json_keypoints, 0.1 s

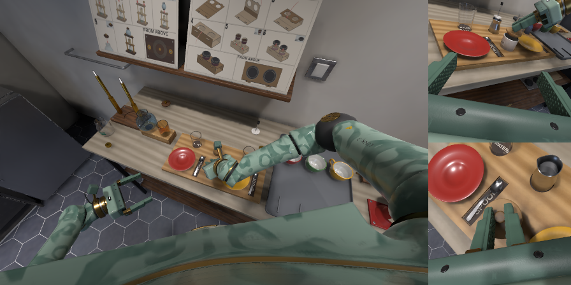R 415 -52 96, 61 25 -76, 38 -92 0, 14. L 344 216 119, 41 -89 -19, -89 -43 12, 110. Base. Camera 89 -12 725, 56 -10 -82, -17 -98 0
{"right": {"points": [342.2, -82.2, 186.8, 408.3, -36.5, 96.0, 421.4, -68.0, 96.1]}, "left": {"points": [295.1, 323.4, 142.3, 285.8, 188.1, 126.9, 402.0, 244.2, 111.7]}, "base": [0.0, 0.0, 0.000]}

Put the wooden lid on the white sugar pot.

{"right": {"points": [342.6, -81.0, 173.0, 410.1, -37.2, 82.7, 420.9, -63.3, 82.6]}, "left": {"points": [294.9, 323.1, 142.4, 285.6, 187.8, 127.0, 401.8, 244.0, 111.8]}, "base": [0.1, -0.1, 0.000]}
